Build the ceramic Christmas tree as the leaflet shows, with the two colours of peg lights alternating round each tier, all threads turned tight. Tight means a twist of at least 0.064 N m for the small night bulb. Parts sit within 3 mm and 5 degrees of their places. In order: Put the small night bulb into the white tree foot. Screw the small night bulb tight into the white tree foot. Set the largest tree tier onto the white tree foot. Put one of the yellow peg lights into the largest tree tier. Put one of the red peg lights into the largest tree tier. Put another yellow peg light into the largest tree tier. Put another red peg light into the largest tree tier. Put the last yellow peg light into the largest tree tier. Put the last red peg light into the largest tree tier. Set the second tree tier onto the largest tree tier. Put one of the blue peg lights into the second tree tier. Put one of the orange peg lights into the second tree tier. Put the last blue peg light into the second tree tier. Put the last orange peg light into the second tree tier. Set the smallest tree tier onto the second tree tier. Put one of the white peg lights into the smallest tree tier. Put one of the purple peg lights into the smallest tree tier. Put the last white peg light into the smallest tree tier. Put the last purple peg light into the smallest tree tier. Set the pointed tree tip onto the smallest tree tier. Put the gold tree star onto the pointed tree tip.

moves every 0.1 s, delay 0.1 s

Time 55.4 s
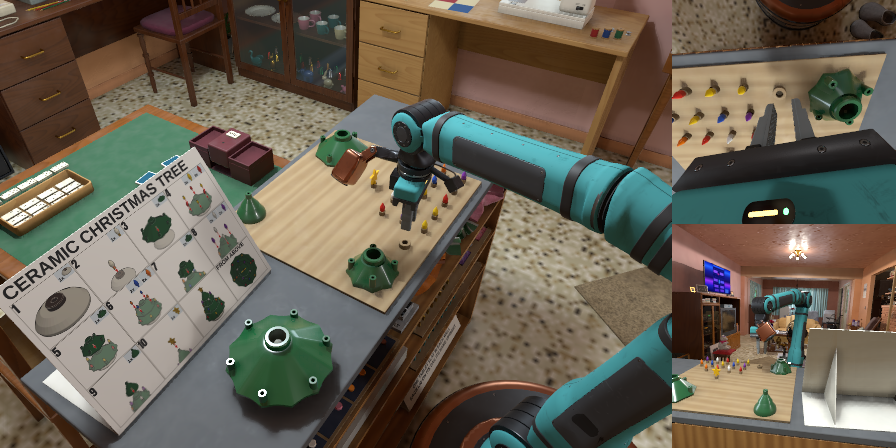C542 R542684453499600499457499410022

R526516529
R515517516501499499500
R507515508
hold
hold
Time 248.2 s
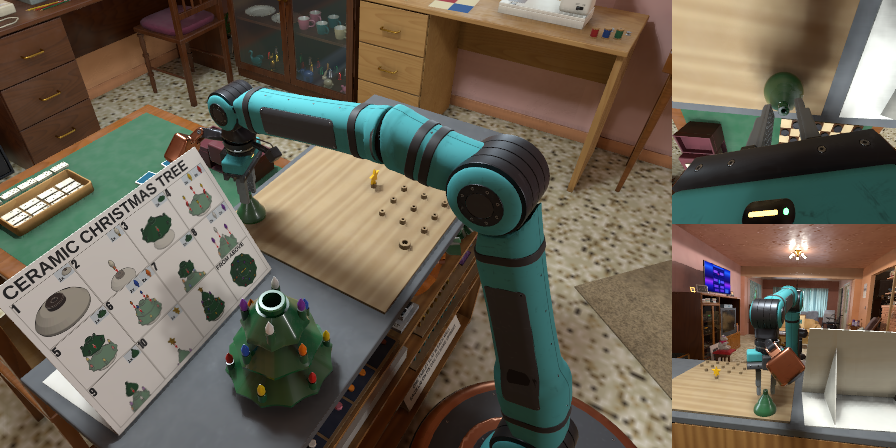C542 R450688481500600500473500404017

hold
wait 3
R500492499
R500483499
R501466499
R501452499
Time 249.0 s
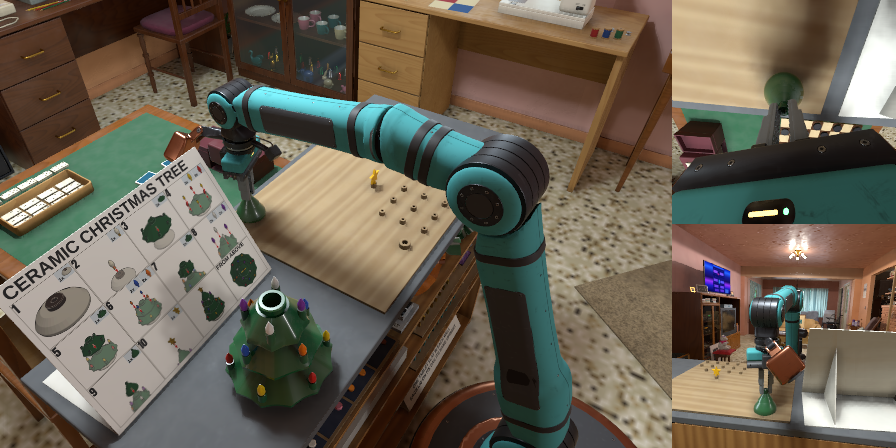C542 R450685481500600500473500404013

R501440499
R501435497
R503435491
R505437482
R508445469500501500500
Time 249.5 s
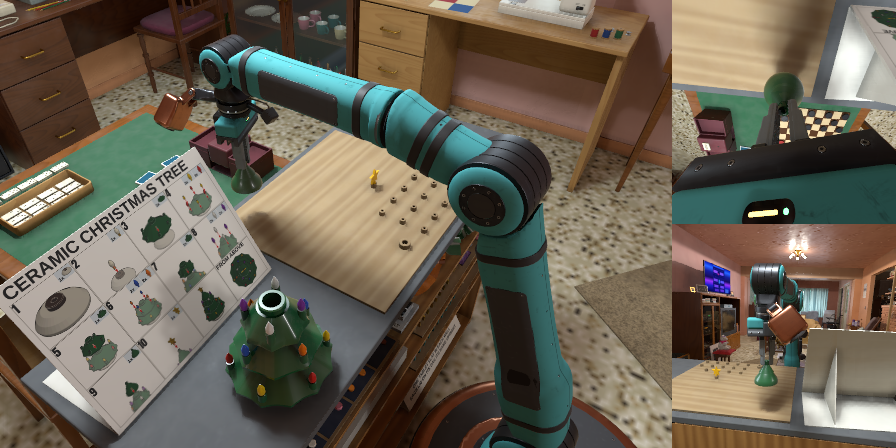C542 R450663480500600500473500404012

R511453457500502500500
R514465447500503500500
R516473441500503500500
R516479438500503500500
R516481437499503500500
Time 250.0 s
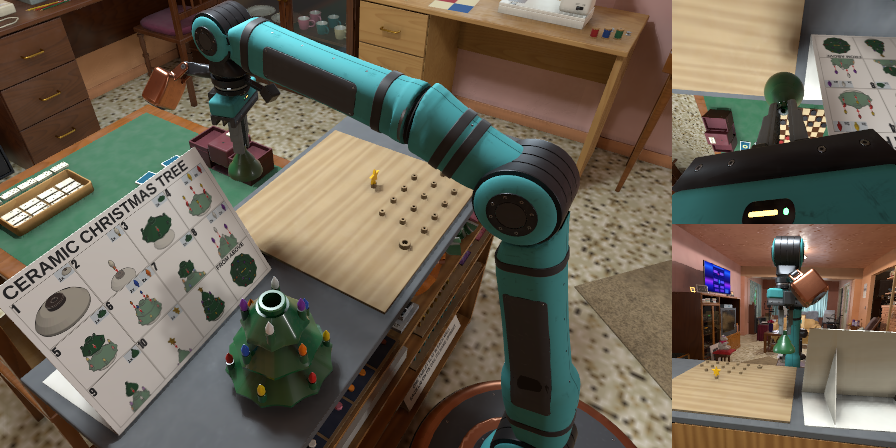C542 R455643459500600500470500405012

R516481437499503500500
R517481438499503500500
R517481438500503500500
R517481438500503500500
R517481437500503500500
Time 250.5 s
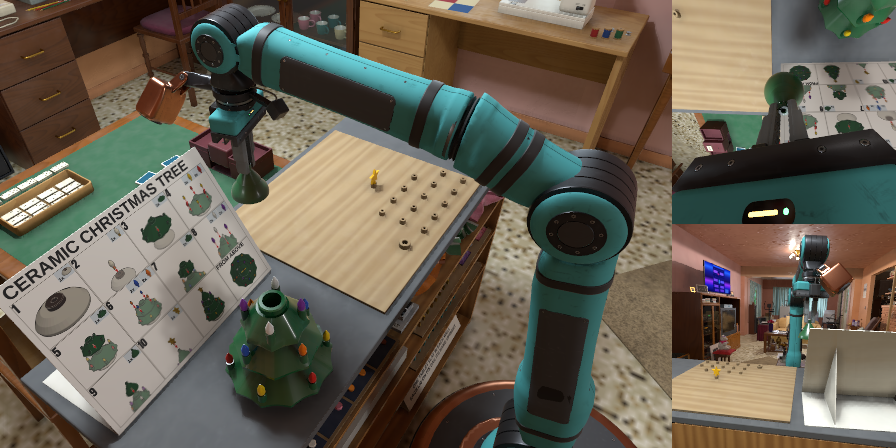C542 R461635432500600500466500406012

R517481438499503500500
R516482438499503500500
R516481438499503500500
R517482438499503500500
R517482438499503500500
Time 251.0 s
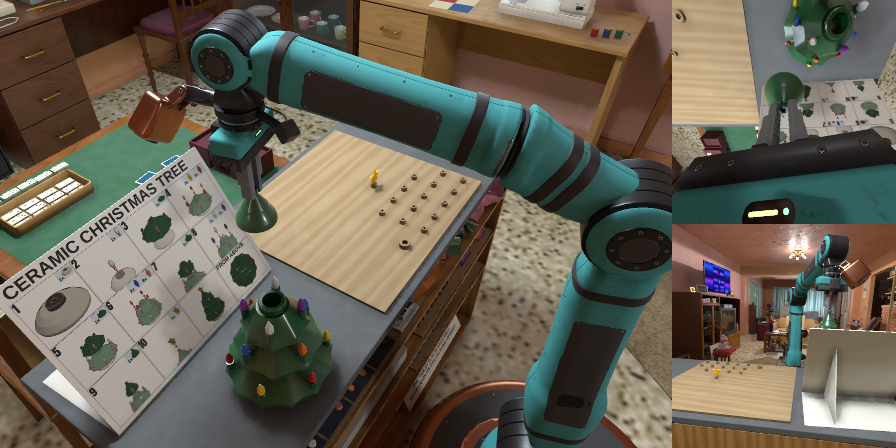C542 R467628405500600501462501408012

R517487439499503500500
R515495442499503500500
R512510453
R509524466
R506534481500501500500
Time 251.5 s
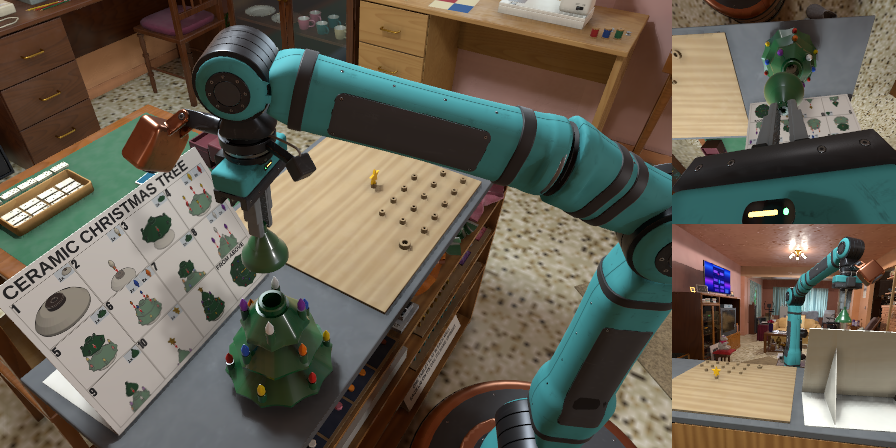C542 R473626380500600500458500409012

R504535491
R502527497
R501518499
R501509500
hold
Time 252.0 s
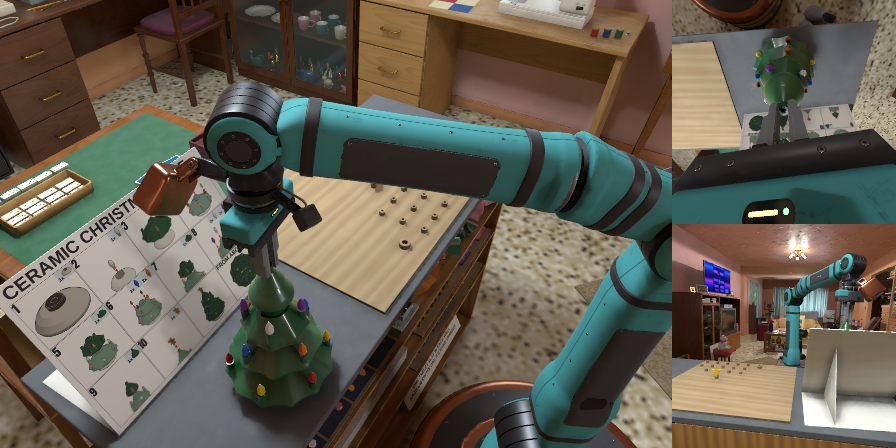C542 R474639377500600500457500410012

hold
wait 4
R502499501
hold
hold
hold
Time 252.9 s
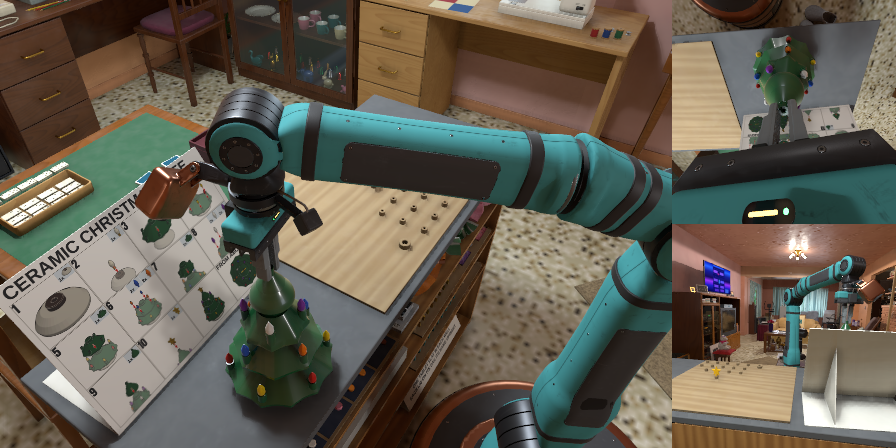C542 R474639377500600500457500410012

hold
R501502500
R500506501
R500510501
R501510501
R501509500
R502507500
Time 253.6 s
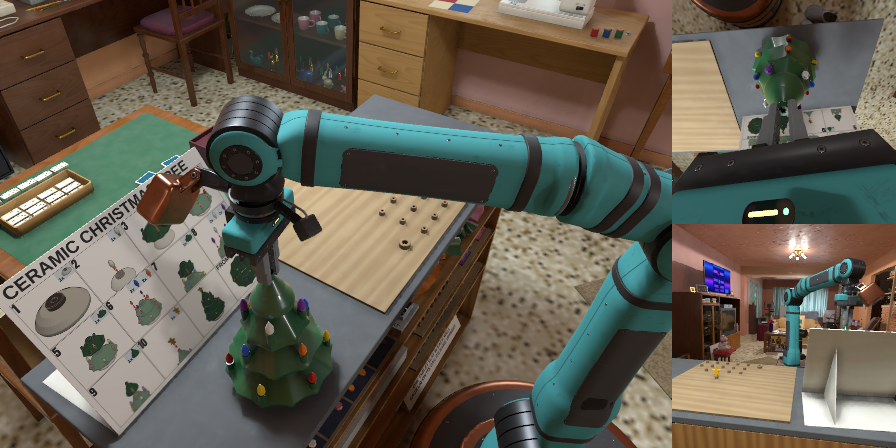C542 R474643377500600500457500410012

hold
R501501500
hold
hold
R501500500499500501514
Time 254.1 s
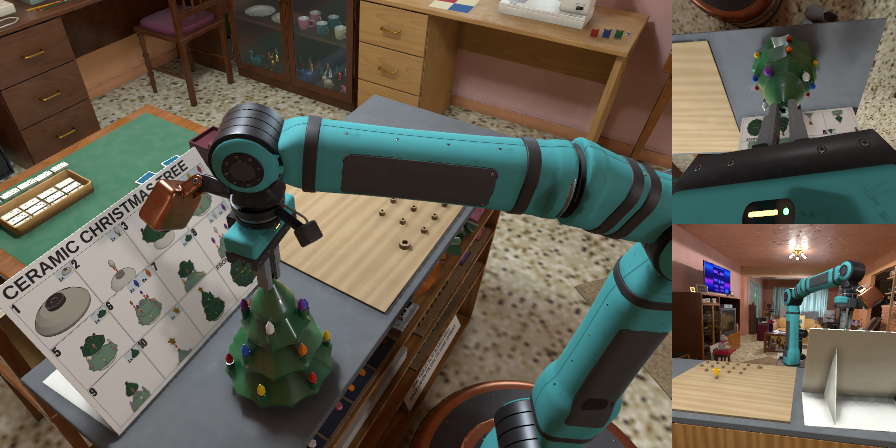C542 R474644377501600500457500410012

hold
hold
R501499500500500500500
hold
hold
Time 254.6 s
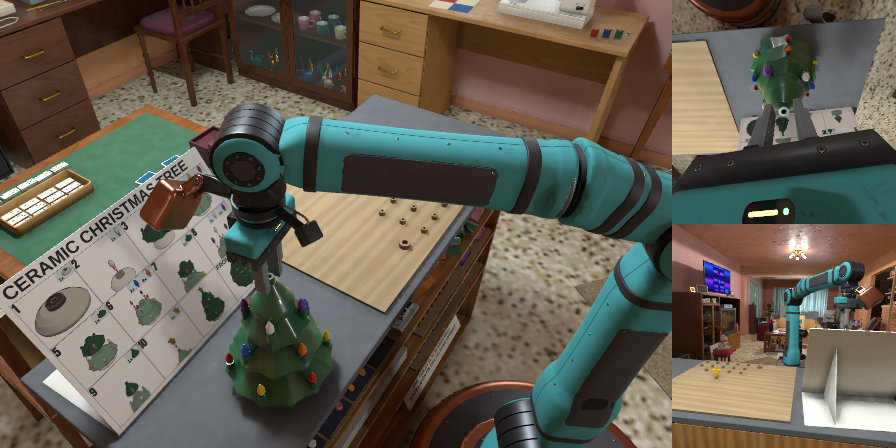C542 R474645377500600499457500410026

hold
R502491500
R502484500
R504476506500503500500
R506475514500506500494
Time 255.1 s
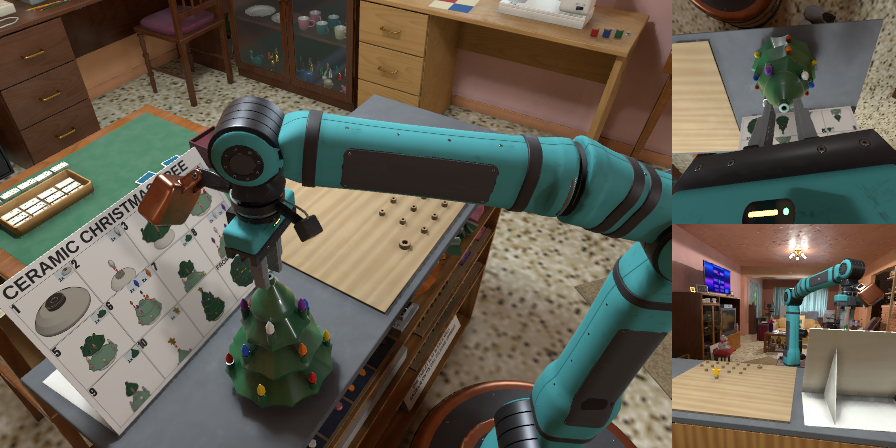C542 R474641377500600500457500410026

R511485528500511500500
R516499541500515500500
R521512551501519500500
R523517557501522500500
R523520559501523500500
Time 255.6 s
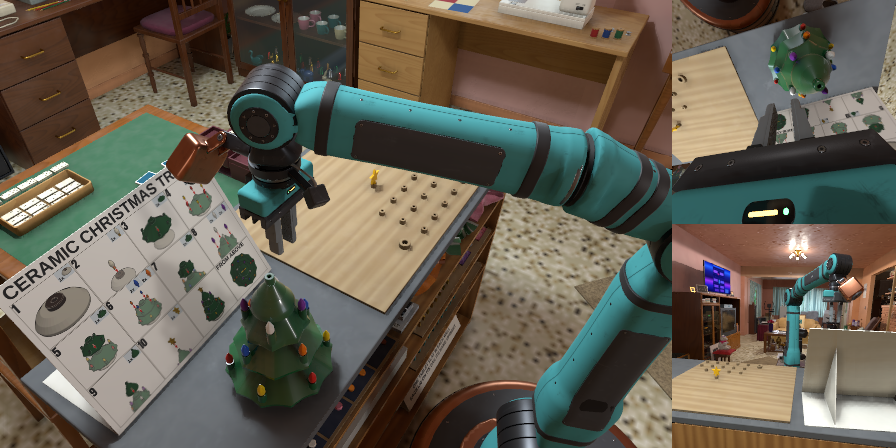C542 R480639392500600499440499420020

R523521560501523500500
R523521560501522500500
R524521559501522500500
R523520559501523500500
R523521560501523500500
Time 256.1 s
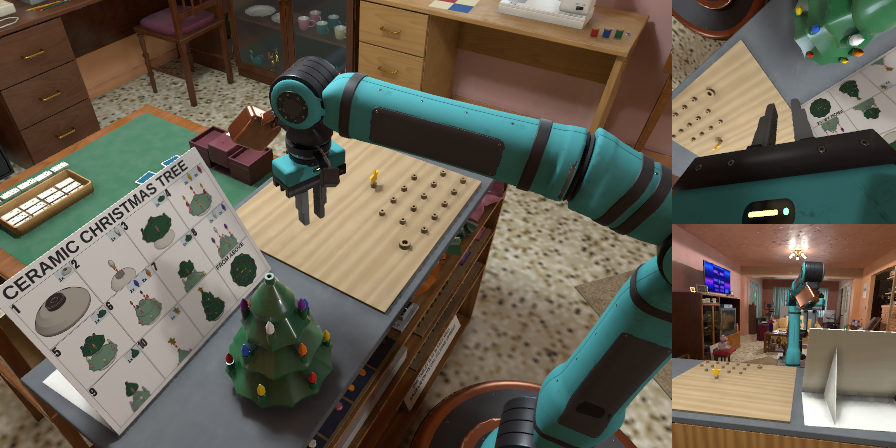C542 R490649418499600499416499445020

R523521560501523499500
R523521560501523499500
R524521560501523499500
R523521560501523500500
R523521560501522500500
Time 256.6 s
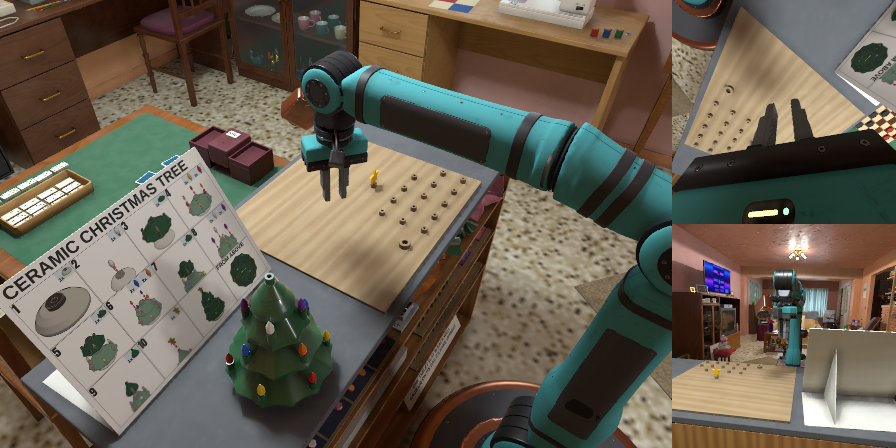C542 R501659446500600499402499481020

R523520559501522500500
R523521559501522499500
R523521560501523499500
R523521560501523499500
R523521560501523499500
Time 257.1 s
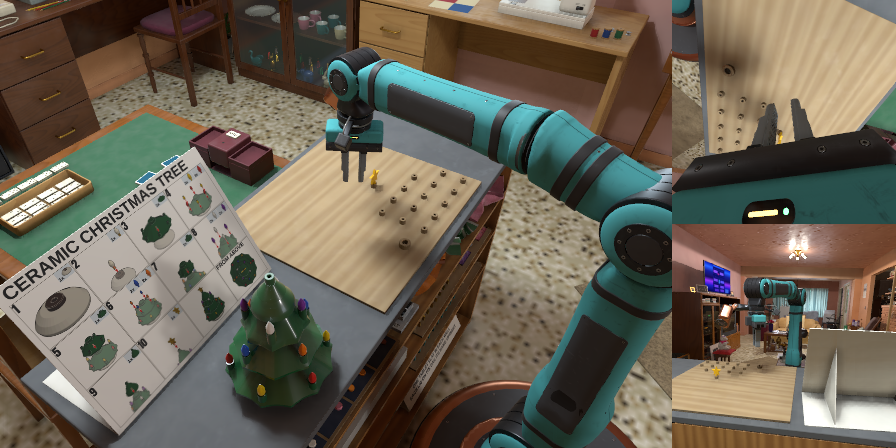C542 R512668472499600499401500515020

R523520559501523499500
R523521559501523499500
R522520558501522499500
R521521554501520500500
R516522543501516500500
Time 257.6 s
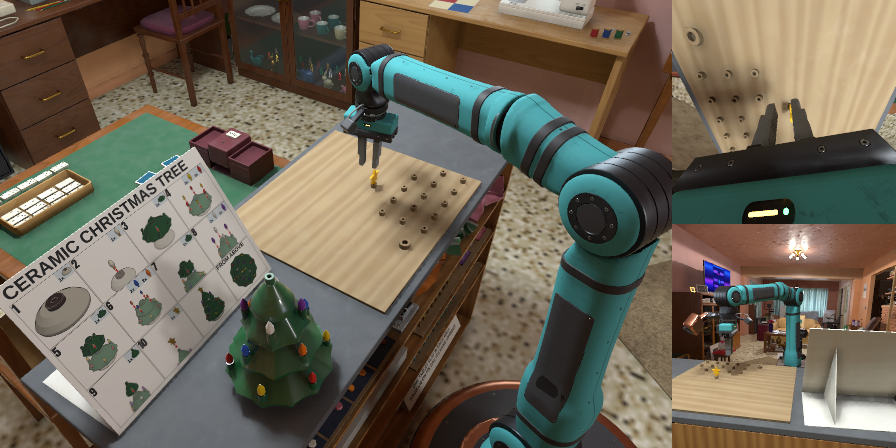C542 R521676495500600499410500544020

R512524530501512500500
R507521516501507499500
R503516506
R501509501
hold
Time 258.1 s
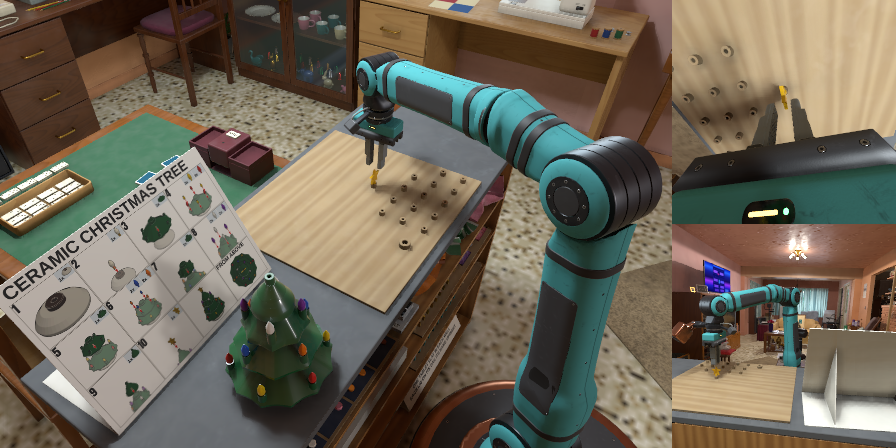C542 R525686505500600500418500557020

hold
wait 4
R500498497
hold
hold
hold
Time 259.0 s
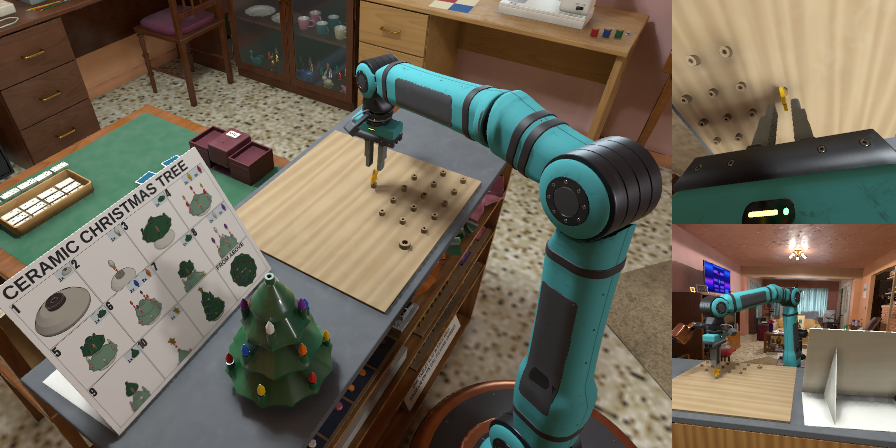C542 R525686505500600500417500556020

hold
R500504499
R501511499
R501518499
R501521498
R500519499
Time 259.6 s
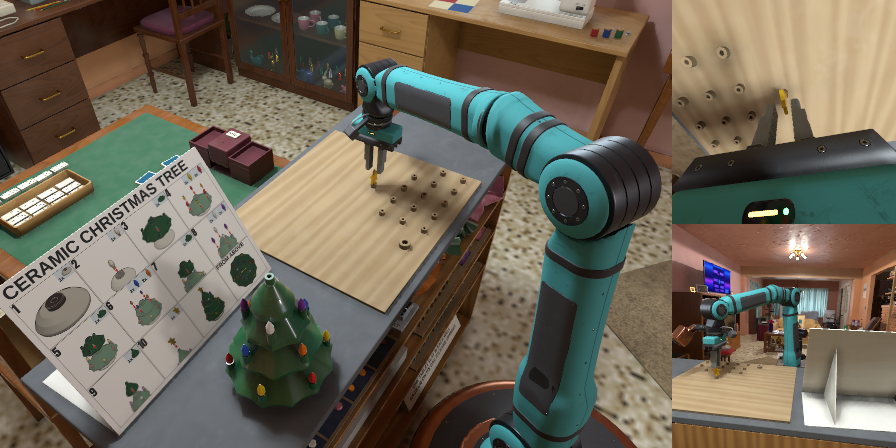C542 R525691505500600500417500556020

R500514498
R500508499
hold
hold
R501498499500500500479
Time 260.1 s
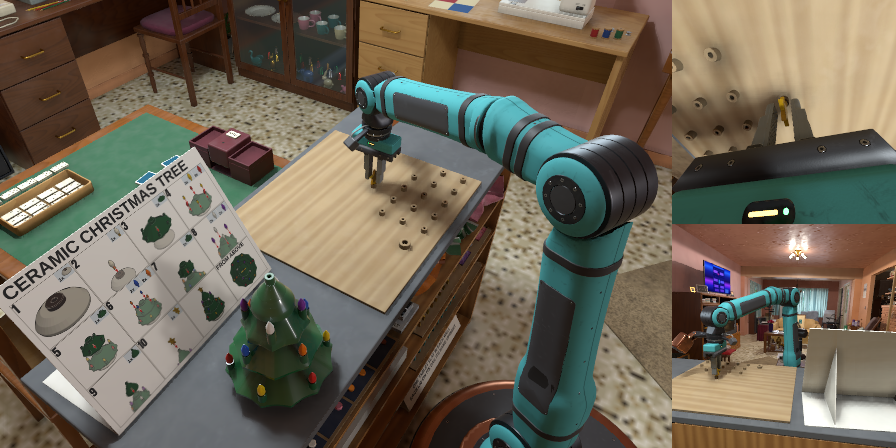C542 R525696505500600500417500556020

hold
hold
hold
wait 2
R500492499
R500483497
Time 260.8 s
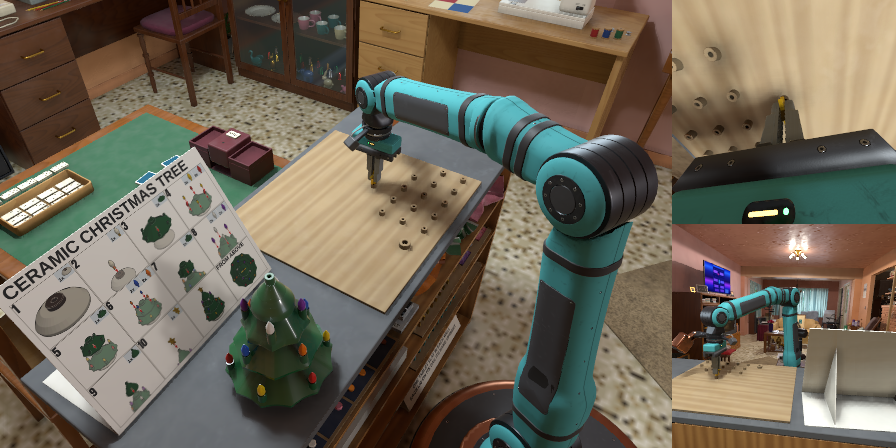C542 R525696505500600500417500556006

R497471490500497500500
R494463480500494500500
R488462464500489500500
R483466451500486500500
R479470443500483501500
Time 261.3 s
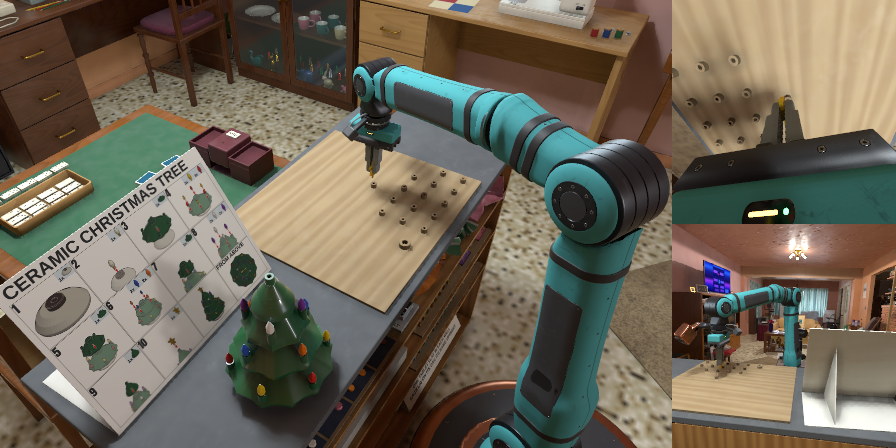C542 R522683497500600500413500549006

R479472440500482501500
R479472440500482501500
R479473439499482500500
R478473440499482500500
R478473440499482500500
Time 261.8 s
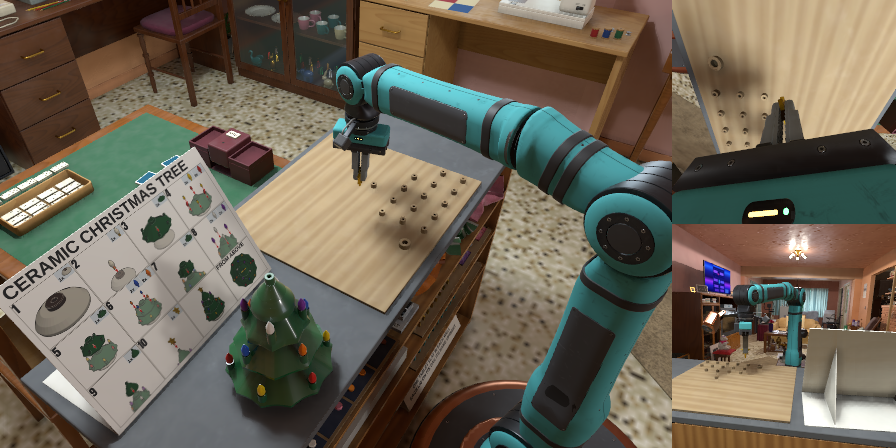C542 R512671472500600501403500524006

R478473440499482501500
R479472439499482501500
R479472440499482501500
R479472440499482500500
R479473440499482500500
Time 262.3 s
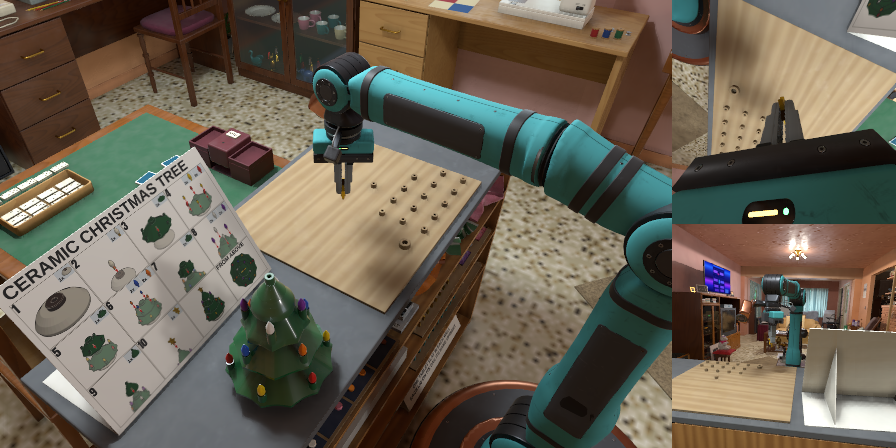C542 R502660447500600500400500497006

R479473440499482500500
R479473440499482501500
R478473440499482501500
R478473440499482501500
R478472440499482500500
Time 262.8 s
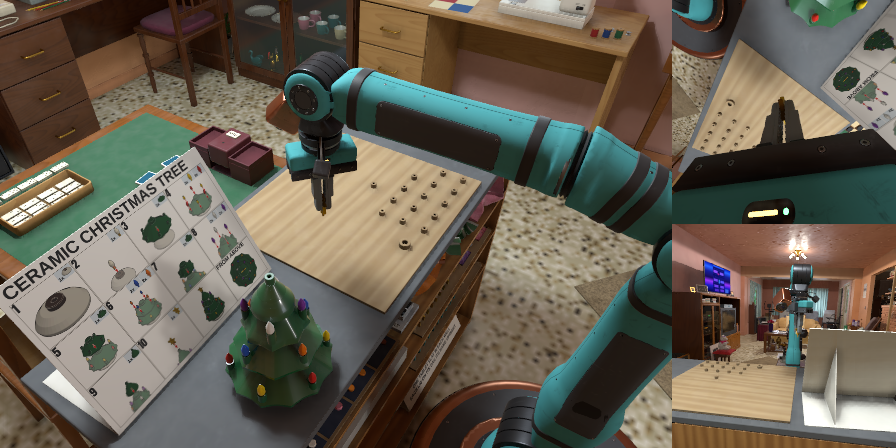C542 R492648421500600501405500470006

R479473440499482500500
R479473440499482500500
R479473440499482500500
R479473441499483500500
R480475445499484500500
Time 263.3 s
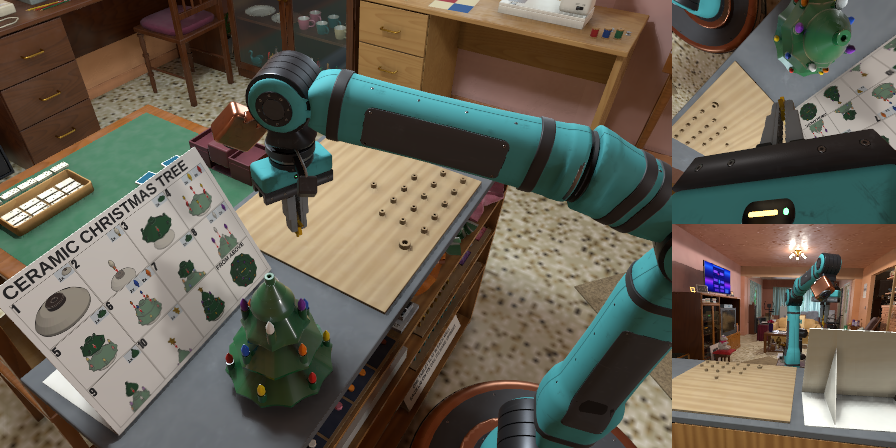C542 R482636396500600501416501445006

R482479451499486500500
R486490461499488501500
R490500472499491501500
R495509484
R498511493499498500500
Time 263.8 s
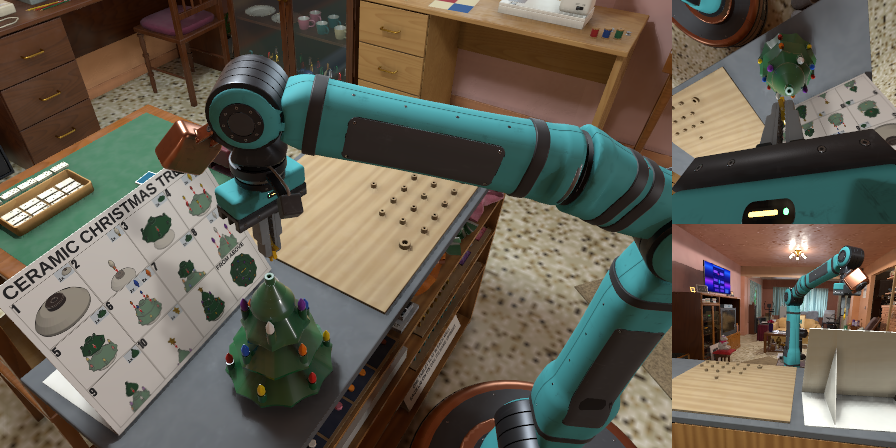C542 R475631378500600501428500430006

R500508498
hold
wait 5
R501499501
hold
hold
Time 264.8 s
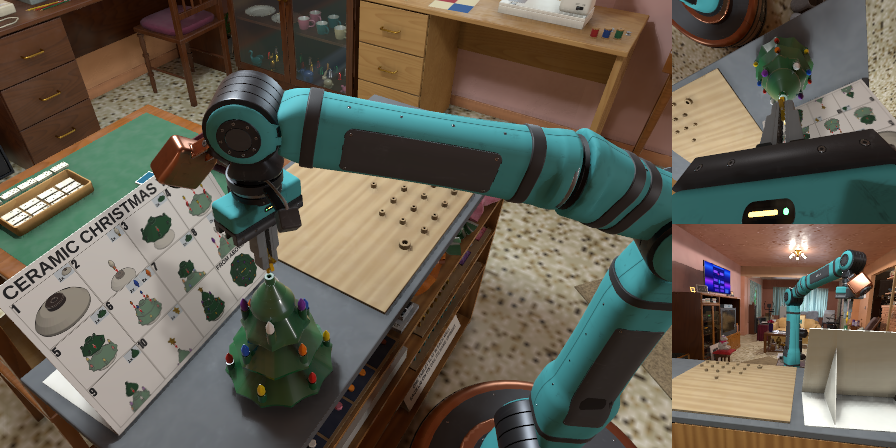C542 R474634377500600500429500430006

R502499500
hold
hold
R501502500
R502505500
R502508500
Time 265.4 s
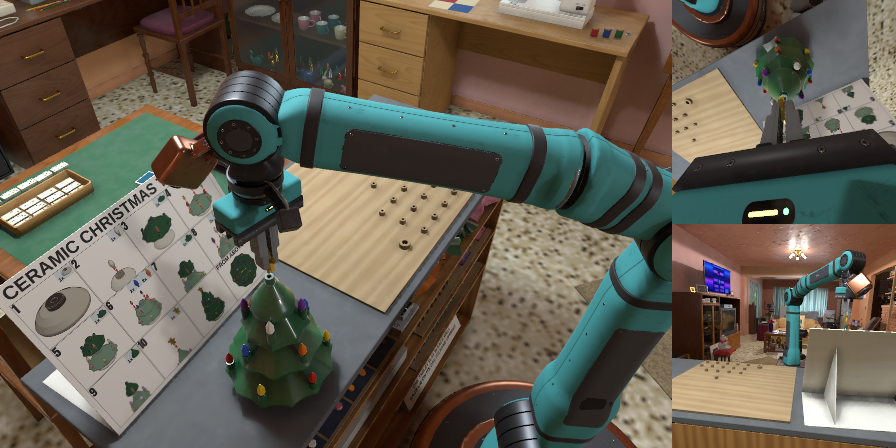C542 R474635377500600500429500430006

R502508500
R501508500
R501506500
hold
hold
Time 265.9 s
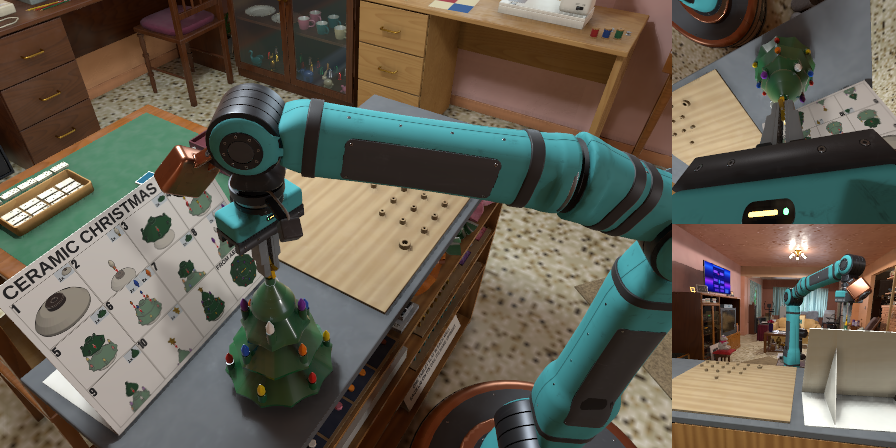C542 R474639377500600500429500430006

hold
R501499500500500500514
R501499500500500500512
hold
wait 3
R501492500
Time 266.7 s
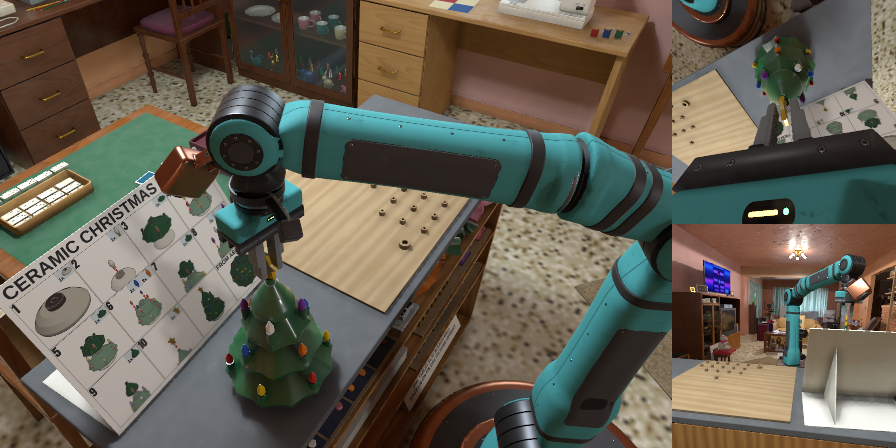C542 R474639377500600500429500430018

R502484500
R503470499
R507461499500500500540
R520464498500500500540
R535473498500500500540
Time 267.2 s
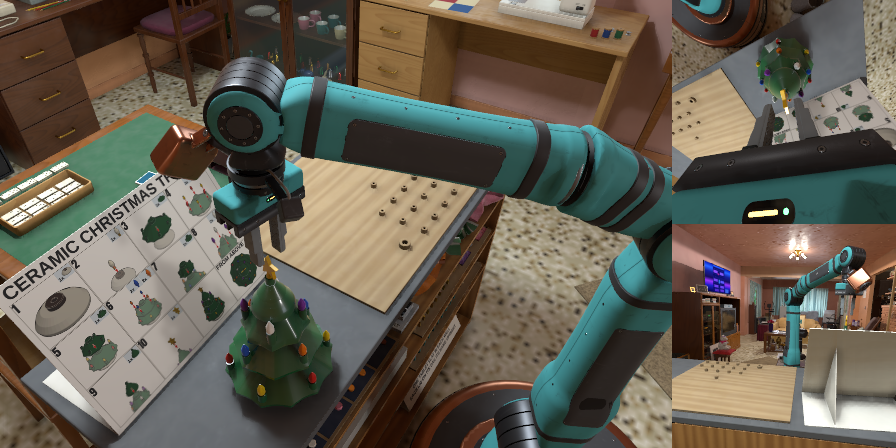C542 R476627377500600500429500430050

R551485497500500500530
R561493496
R564498496
R562499496
R554499496
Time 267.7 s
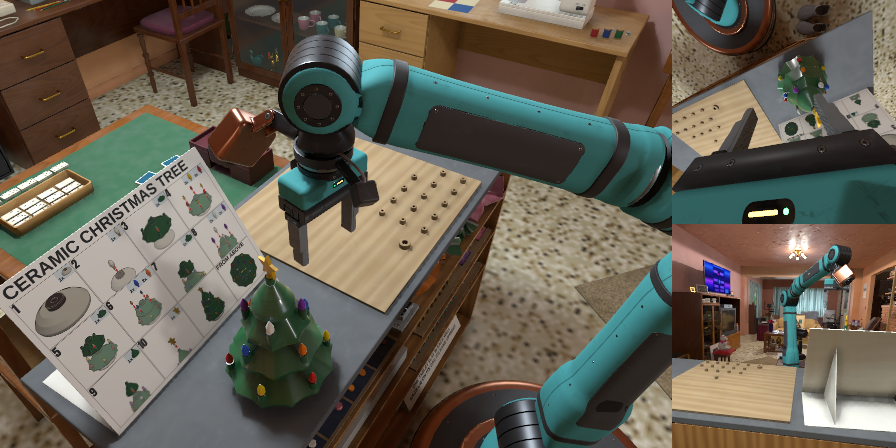C542 R501624374500600500429500430080

R544499497
R532499497
R521499498
R512499499
hold
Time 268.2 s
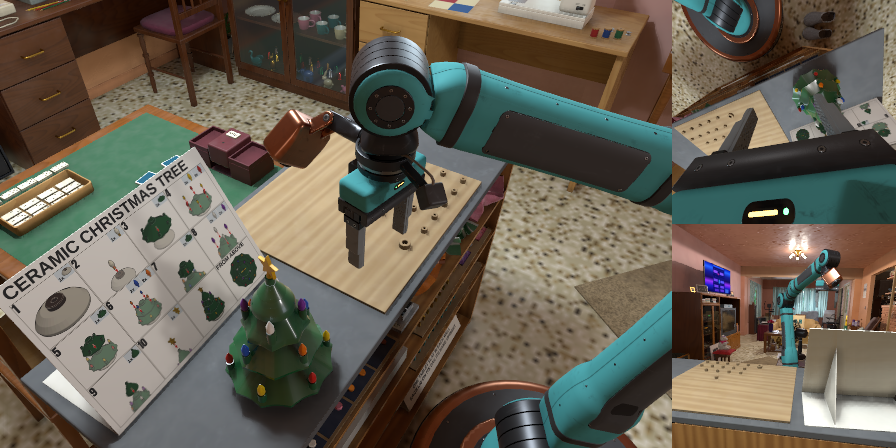C542 R514624373500600500429500430080

hold
hold
hold
hold
hold
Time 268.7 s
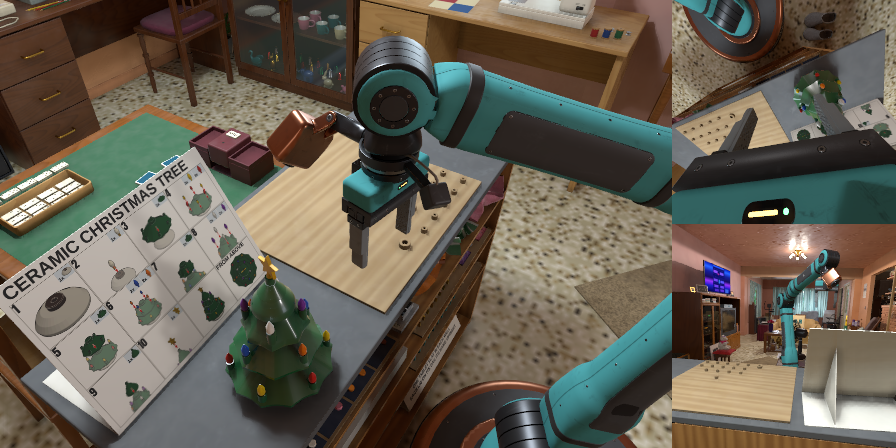C542 R514624373500600500429500430080

hold
hold
hold
hold
hold
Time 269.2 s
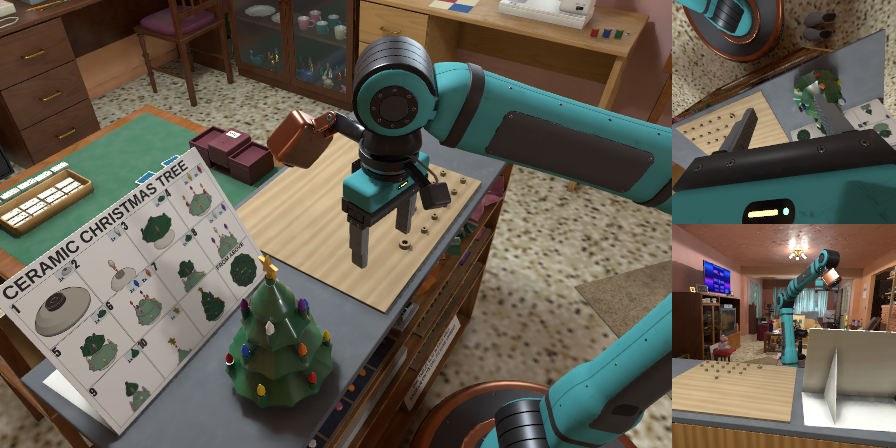C542 R514624373500600500429500430080

done
